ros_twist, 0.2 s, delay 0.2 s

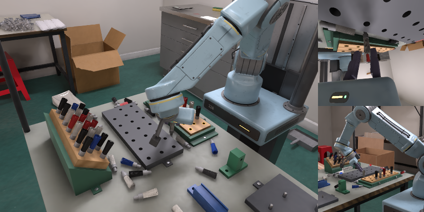R 503 53 871, -42 -42 -81, 71 -71 0, 25. Base. Camera 879 525 1307, -49 -69 -53, -83 56 3

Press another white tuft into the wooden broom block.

twist: {linear: {x: -0.018, y: -0.012, z: -0.051}, angular: {x: 0.00, y: 0.00, z: 0.00}}
gripper: {position: 0.025}
cmd_vel: {linear: {x: 0.000, y: 0.000}, angular: {z: 0.00}}
